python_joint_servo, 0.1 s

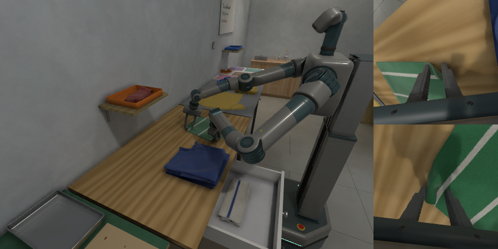R joints 76 -22 -120 11 -74 62 110, 791 103 774, 21 2 -98, -94 -26 -21, 45. L joints 42 46 -57 108 73 -72 32, 544 171 775, 4 -45 -89, 30 86 -42, 26. Torso joints 709. Base. Camera 252 1247 1479, 38 -79 -48, -90 -43 -1
right.servo_j([1.331, -0.381, -2.091, 0.186, -1.297, 1.085, 1.913])
right.gripper.move(0.045)
left.servo_j([0.729, 0.805, -0.994, 1.884, 1.282, -1.257, 0.563])
left.gripper.move(0.026)
torso.move(0.709)
base.move(0.000, 0.000, 0.000)

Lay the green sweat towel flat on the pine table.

right.servo_j([1.337, -0.373, -2.085, 0.209, -1.305, 1.083, 1.927])
right.gripper.move(0.047)
left.servo_j([0.728, 0.806, -0.993, 1.885, 1.282, -1.257, 0.564])
